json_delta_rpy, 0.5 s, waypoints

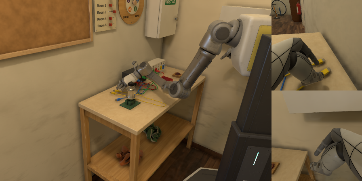R 544 40 1083, 37 53 -76, 82 -57 0, 9, tips 16 32 134, 17 69 136, 6 47 80, -11 43 72. L 324 783 865, 30 54 -79, 88 -48 0, 11, tips 15 -31 134, 16 -70 135, 7 -47 80, -11 -44 71. Base. Camera -1052 564 1511, 90 7 -43, 10 -99 5

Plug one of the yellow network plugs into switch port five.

{"right": {"position": {"x": 0.5, "y": 0.4, "z": -0.3}, "rotation": {"roll": 0.0, "pitch": 0.1, "yaw": 0.0}, "thumb": {"thumb_x": 0.3, "thumb_y": -0.2, "thumb_z": 0.1}, "index": {"index_x": -0.2, "index_y": -1.1, "index_z": -0.4}, "middle": {"middle_x": -0.1, "middle_y": 0.1, "middle_z": 0.2}, "ring": {"ring_x": 0.0, "ring_y": -0.3, "ring_z": -0.7}}, "left": {"position": {"x": 10.6, "y": 12.9, "z": -29.7}, "rotation": {"roll": 0.3, "pitch": -0.2, "yaw": 0.0}, "thumb": {"thumb_x": 0.1, "thumb_y": 0.2, "thumb_z": 0.0}, "index": {"index_x": -0.1, "index_y": 0.3, "index_z": -0.1}, "middle": {"middle_x": -0.2, "middle_y": 0.5, "middle_z": -0.3}, "ring": {"ring_x": 0.0, "ring_y": 0.3, "ring_z": -0.4}}, "base": {"forward": 0.1, "left": 0.0, "turn_left": 0.0}}
